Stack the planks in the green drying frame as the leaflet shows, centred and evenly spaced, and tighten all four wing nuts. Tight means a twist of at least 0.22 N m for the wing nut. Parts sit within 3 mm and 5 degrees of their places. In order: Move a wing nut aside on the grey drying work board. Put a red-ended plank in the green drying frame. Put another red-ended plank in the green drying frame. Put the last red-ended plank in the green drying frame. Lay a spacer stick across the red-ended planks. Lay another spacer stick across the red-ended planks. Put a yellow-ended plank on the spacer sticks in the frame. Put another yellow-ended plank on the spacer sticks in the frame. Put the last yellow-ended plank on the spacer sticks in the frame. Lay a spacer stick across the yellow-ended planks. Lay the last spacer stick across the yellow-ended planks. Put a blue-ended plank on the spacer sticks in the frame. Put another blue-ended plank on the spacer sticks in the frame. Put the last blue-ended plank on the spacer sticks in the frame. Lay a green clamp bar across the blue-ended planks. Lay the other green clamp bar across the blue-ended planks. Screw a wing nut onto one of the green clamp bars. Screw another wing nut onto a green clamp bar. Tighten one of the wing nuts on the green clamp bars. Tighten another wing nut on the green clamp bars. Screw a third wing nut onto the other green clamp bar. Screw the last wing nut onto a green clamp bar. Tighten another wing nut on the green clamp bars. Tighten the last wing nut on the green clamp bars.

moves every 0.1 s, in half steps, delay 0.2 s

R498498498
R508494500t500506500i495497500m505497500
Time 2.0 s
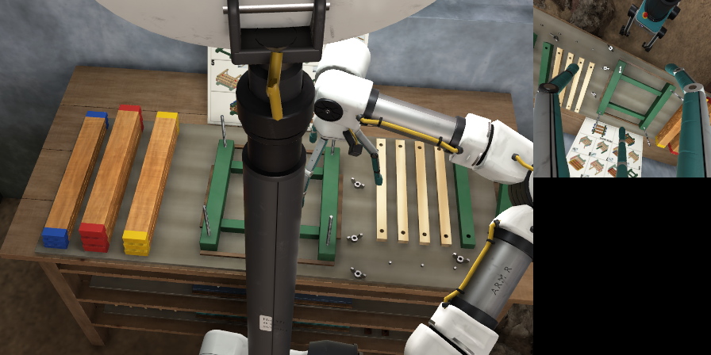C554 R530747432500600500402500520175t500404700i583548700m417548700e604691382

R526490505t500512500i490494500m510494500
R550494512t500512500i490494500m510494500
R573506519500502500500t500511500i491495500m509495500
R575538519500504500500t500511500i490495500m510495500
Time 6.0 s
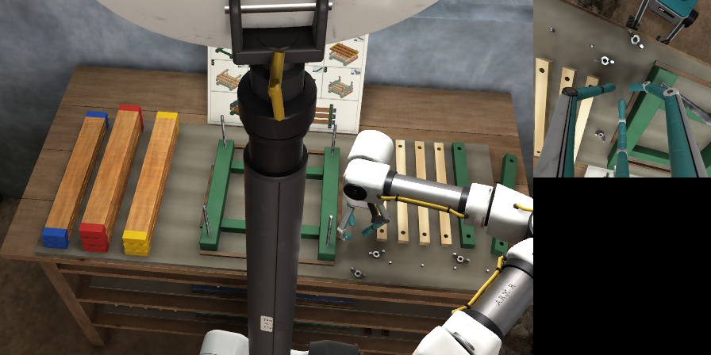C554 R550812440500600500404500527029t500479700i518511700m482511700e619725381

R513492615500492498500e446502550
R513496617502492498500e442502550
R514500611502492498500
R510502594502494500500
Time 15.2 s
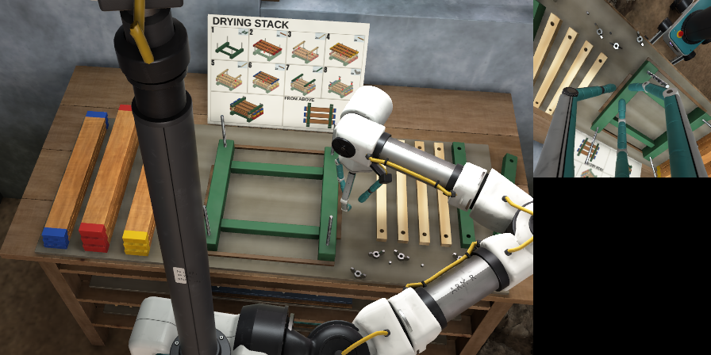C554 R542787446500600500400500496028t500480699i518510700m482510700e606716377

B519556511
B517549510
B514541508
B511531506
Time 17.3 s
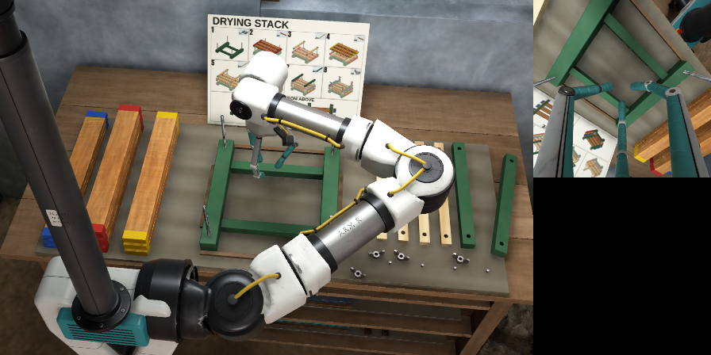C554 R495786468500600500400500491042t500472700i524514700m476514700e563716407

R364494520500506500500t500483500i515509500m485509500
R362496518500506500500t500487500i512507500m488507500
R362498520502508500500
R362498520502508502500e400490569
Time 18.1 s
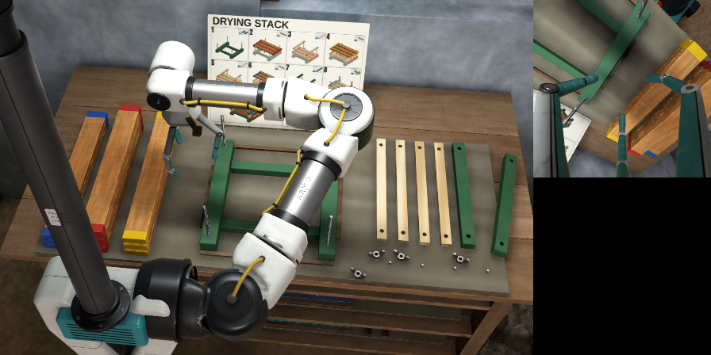C554 R449786476501600500400501501102t500443700i550529700m450529700e531709436

R364506520502506500500e378502540
R364510518500506502500e376508534
R366518518502508502500
R372526519502508502500
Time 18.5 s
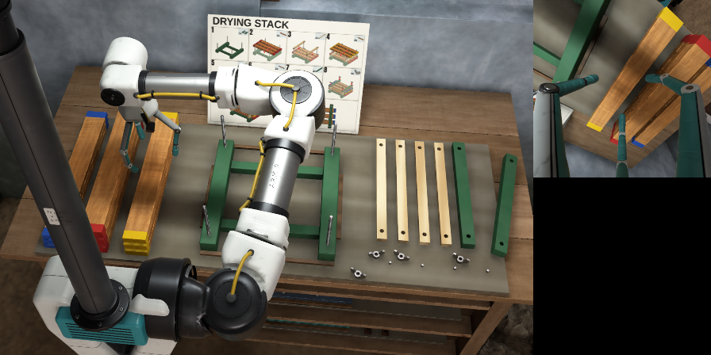C554 R425787480501600500400501505102t500443700i550529700m450529700e509709445

R393534516502506500500
R418540511502504500500
R453542506
R478536501502502502500
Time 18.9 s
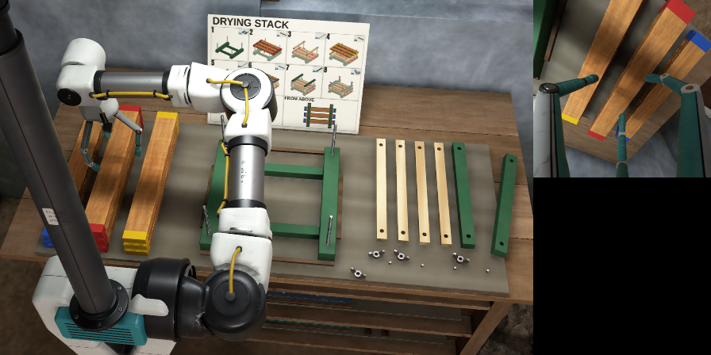C554 R403791483501600499400501509102t500443700i550529700m450529700e487712449

R494522499
hold
hold
hold
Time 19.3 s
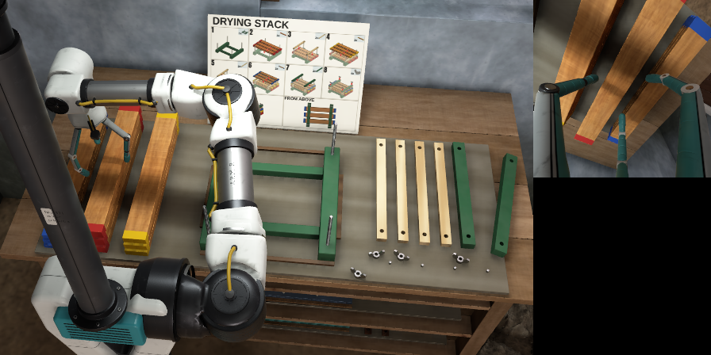C554 R396798484500600500401500511102t500443700i550529700m450529700e481717450

hold
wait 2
R498512498
R498524500e496510501
R498536500e494518503
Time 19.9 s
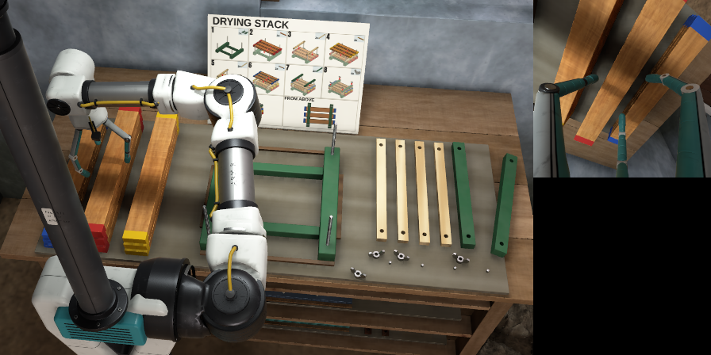C554 R397798484500600500401500511102t500443700i550529700m450529700e482717450

R496536499e494520503
R496532497e494518503
R496524497
hold
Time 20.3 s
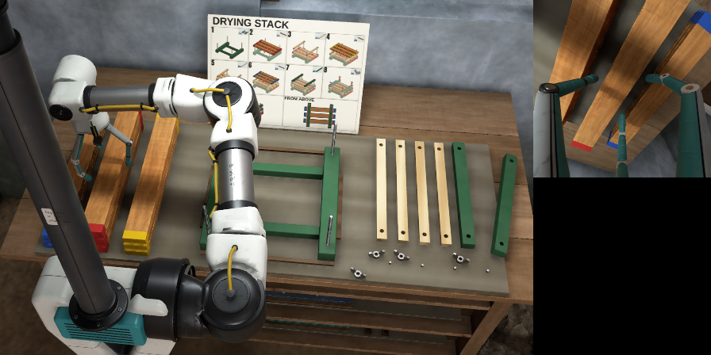C554 R396803484500600500401500511102t500443700i550529700m450529700e481719450

R498504498
hold
hold
Rt500505500i496497500m504498500
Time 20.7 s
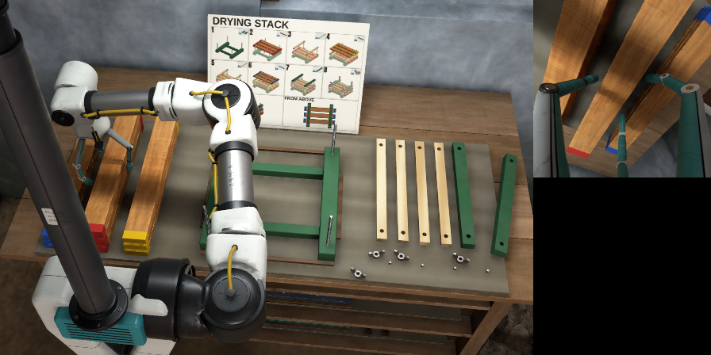C554 R396807484500600500401500511102t500443700i550529700m450529700e481721450

Rt500511500i491495500m509495500
Rt500512500i490494500m510494500
Rt500512500i490494500m510494500
Rt500499500i490494500m510494500
Rt500498500i489494500m511494500
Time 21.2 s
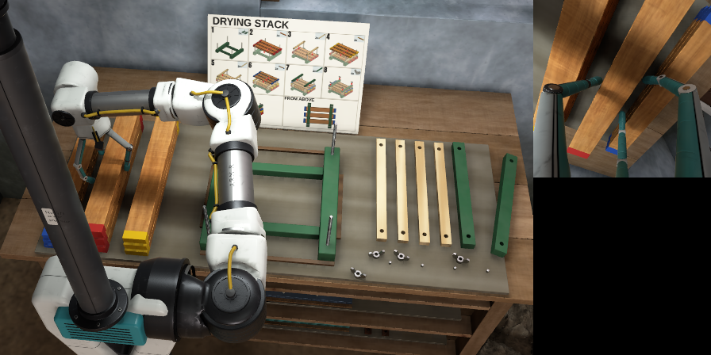C554 R396807484500600500401500511084t500452700i542524700m458524700e481721450

Rt500502499i499499499m501499499
Rt500516498i487492497m513492497
Rt500528495i474484492m526484492
Rt500534492i464478487m536478487
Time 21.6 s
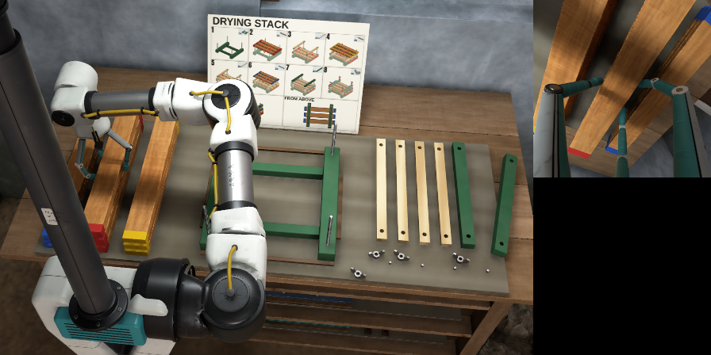C554 R396807484500600500401500511068t500453700i532519700m468519700e481721450

Rt500534492i474478489m526478489
Rt500541489i483475491m517475491
Rt500538491i491474494m509474494
Ri492473494m508473494
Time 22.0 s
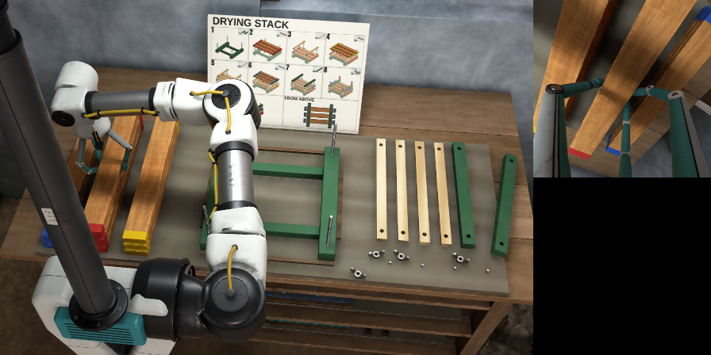C554 R396807484500600500401500511045t500457699i512518695m488518695e481721450

Ri493472494m507472494
hold
R498490498i495472494m505472494
R498478498i496471494m504471494
R498464498
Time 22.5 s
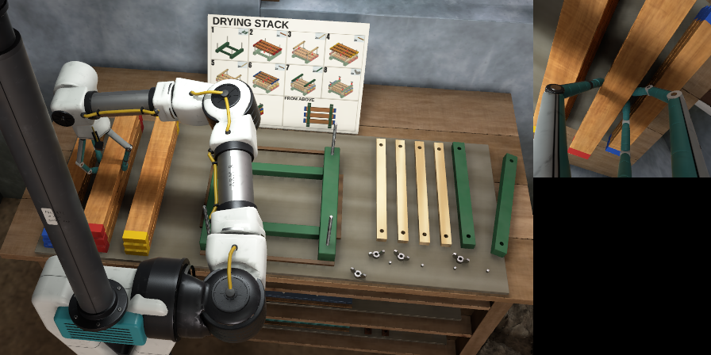C554 R396807484500600500401500511045t500456699i513518696m488518696e481721450

R498452498i480479490m519479490
R498454498
hold
Ri486478492
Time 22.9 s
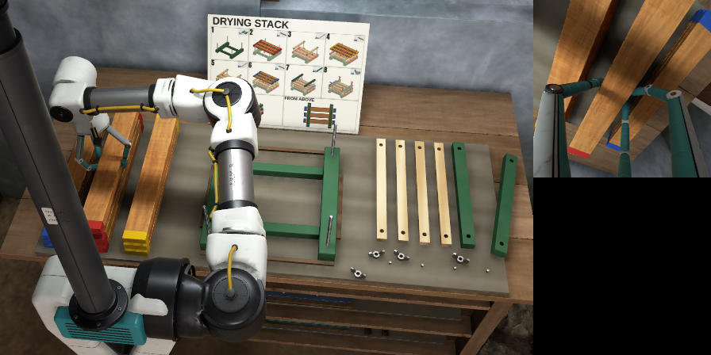C554 R396802484500600500401500511044t500455699i512517696m488517696e481719450

Rt500537492i490478493m512478493
Rt500536492i492479493m510479493
Rt500535492i493479494m509479494
Rt500534493i494479495m508480495 B497503500
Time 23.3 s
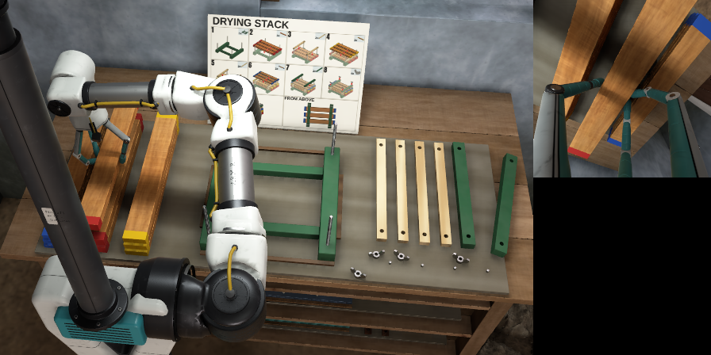C554 R396799485500600500401500511042t500456699i508518695m491517695e482717450

Rm507479495 B491508500
R497494496500500498500 B487512500
R491494495 B489510500
Rt500534493i495478495
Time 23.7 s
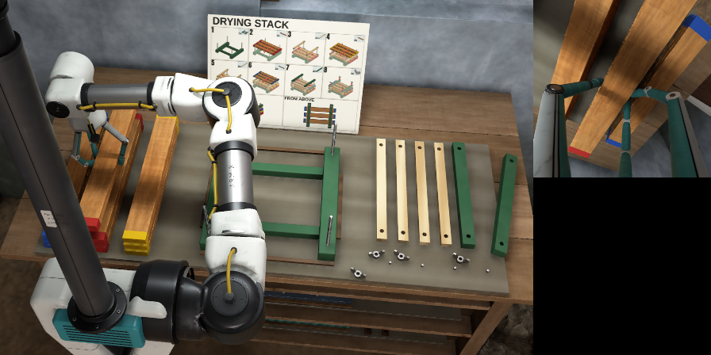C554 R395799483499600500401499511043t500456699i509517695m490517695e480717448

R502498502
Rm506478495
hold
hold
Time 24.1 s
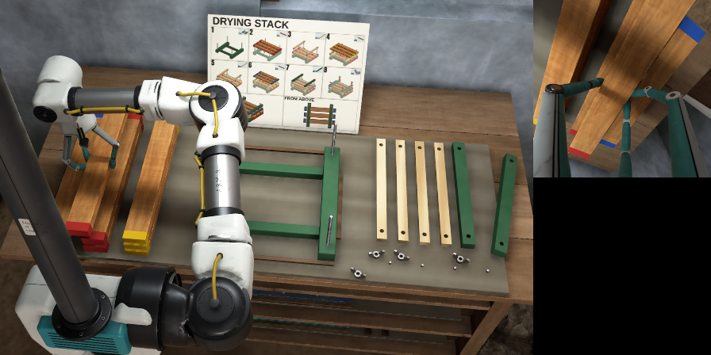C554 R391800481500600500401500511043t500456699i509517695m491517695e476717446

Ri490483494m510483494
hold
hold
hold
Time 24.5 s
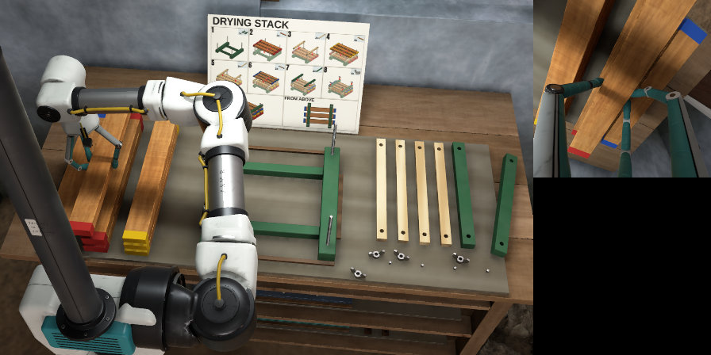C554 R392799481500600500401500511043t500456699i509518695m491518695e477717446

R498480498
R498462498t500532493i492481494m509482494
R503434496500492500500t500532494i492482495m508482495
R511414493500482500500
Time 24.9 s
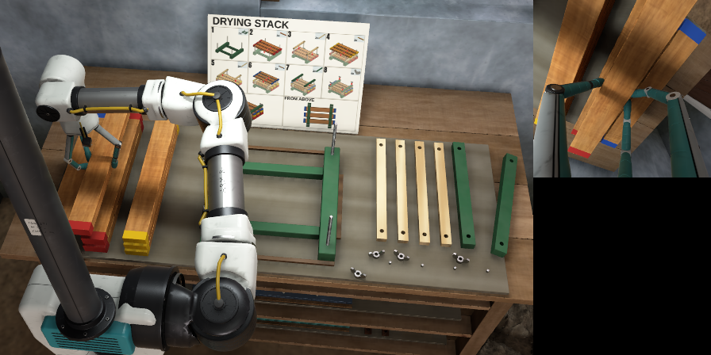C554 R392798481500600500401500511043t500456699i509518695m491518695e477717446

R528394488500470500500i493482495e528452490
R545386482500462498500e544444486
R566390473500456498500
R581402466500454498500
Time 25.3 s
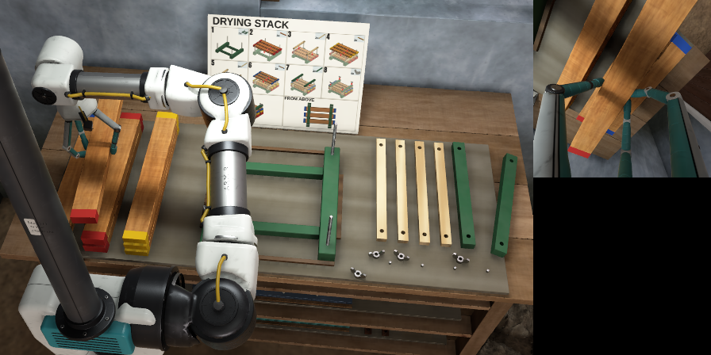C554 R395783480500600500400500498043t500456699i509518695m491518695e480711445

R598420463500454498500
R608436460498454498500e606482474
R617450457498454498500e613490469
R619460455498454500500e616496463
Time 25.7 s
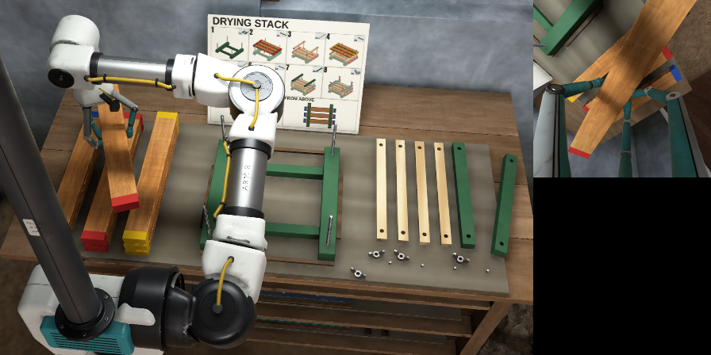C554 R410767474500600501404500471043t500456699i509518695m491518695e494703441

R621472454498454498500e614508461
R621480454498454498500e613512455
R621488454498454498500
R621494454498454498500
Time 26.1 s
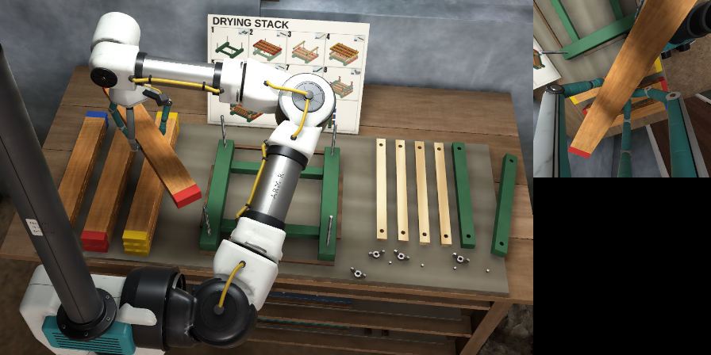C554 R432761467500600501416500445043t500456699i509518695m491518695e515702435

R621500454500454498500
R621504454500454498500e609532426
R621512454500454498500t500531494m507482495
R619520455498454498500
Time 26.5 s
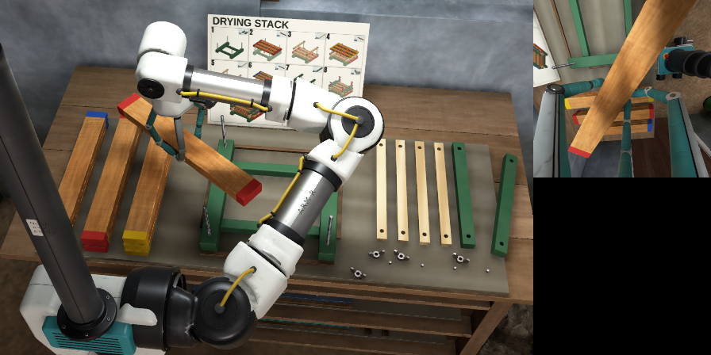C554 R454761459500600501435500424043t500456699i509518695m491518695e535706425

R615534455498454498500
R611544456498454498500
R604560459500456498500e582558402
R596574464500456500500e570554400
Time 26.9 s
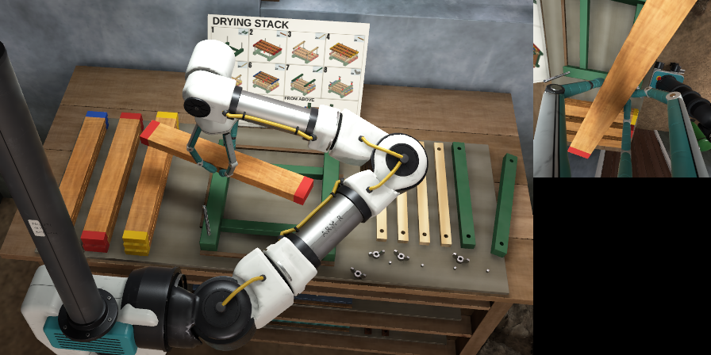C554 R476766451500600500459500409043t500456699i509518695m491518695e552714411

R579592468500462500500
R564602474500470498500
R545606482500482498500
R530602488
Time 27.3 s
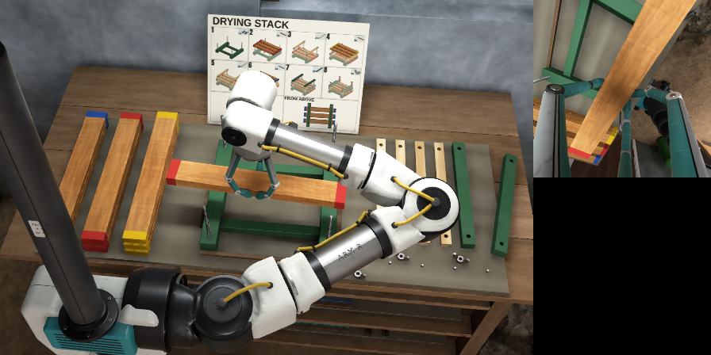C554 R493781445499600500484500401043t500456699i509518695m491518695e565724394

R515590490
R507574493
R501554496
R498536498
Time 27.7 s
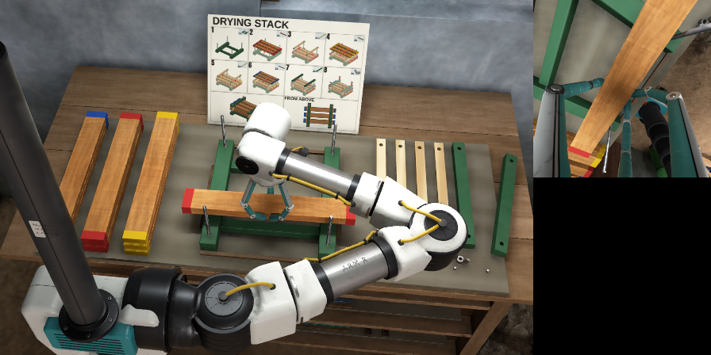C554 R498799443500600500489499401043t500456699i509518695m491518695e569733386

R498518498
hold
hold
hold
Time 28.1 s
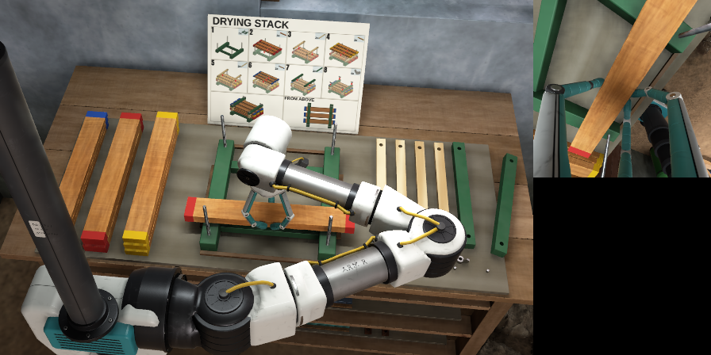C554 R499806443500600500489500401043t500456699i509518695m491518695e569736385

hold
hold
hold
R498500500502500500500
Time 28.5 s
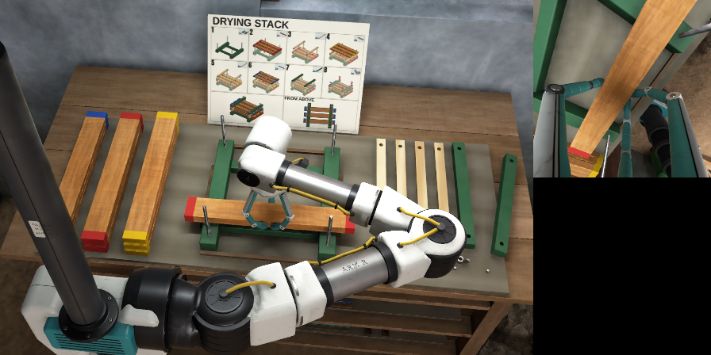C554 R499806443500600500489500401043t500456699i509518695m491518695e569736385

R500504502504500501500i493483495m508483495
R500510502504500501500
R498510500
R498508500502500500500
hold
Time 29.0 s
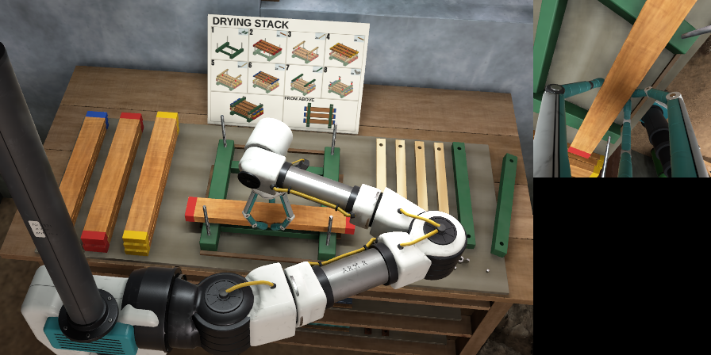C554 R499808443499600501489501401043t500456699i509518695m491518695e570737384

R498498498
hold
hold
R496498497
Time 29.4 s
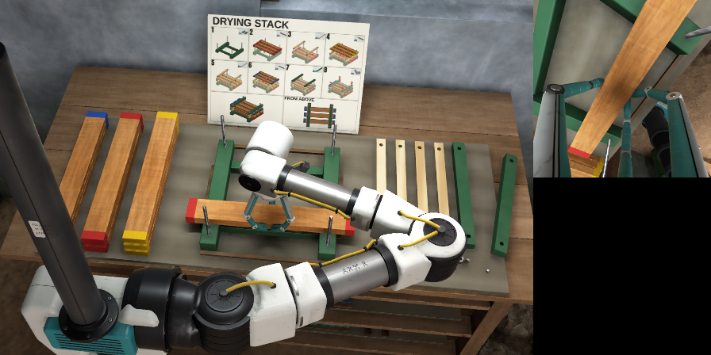C554 R499809444499600502489502401043t500456699i509518695m491518695e570738384

hold
R496500497
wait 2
Rt500524496i492490497m507490497
R498498500t500508499i498496499m502496499
Rt500499500i501500500m499500500
R498494498t500498500i502500500m498500500
R498484498t500498500i502500500m498500500
R496468499500502500500t500498500i503500500m497500500
R492442501500510500500t500495500i509502501m491502501e499474504
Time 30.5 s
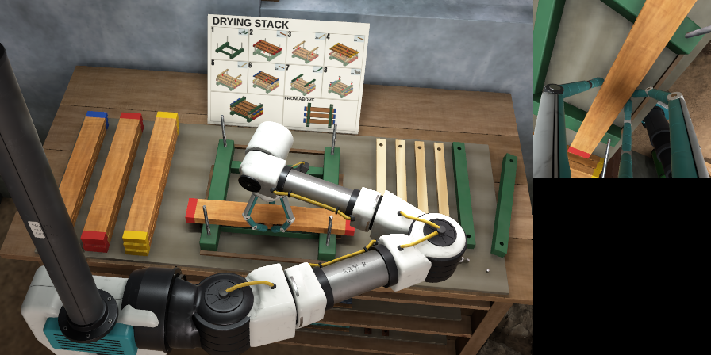C554 R499809443499600502489502401047t500454699i510520695m490520695e570738384

R485420504500520500500t500490500i525507503m475507503e496462512
R462406513500532500500t500486500i531508503m467509503e485458538
R437404522498540500500t500485500i528508502m472508502
R411418530498544500500t500492500i515504501m485503501
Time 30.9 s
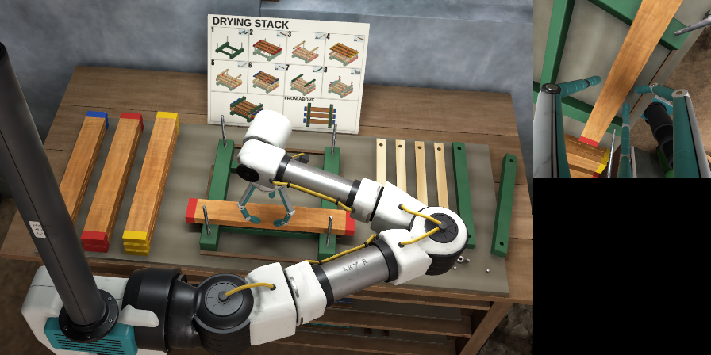C554 R498799444499600502482502402072t500446699i527524698m473524698e569734385

R396434539498546500500t500498500
R386452539498546500500t500503500i502500500m498500500
R379464542500546500500t500504500i501499500m499500500
R377474544500546500500t500504500e414472599
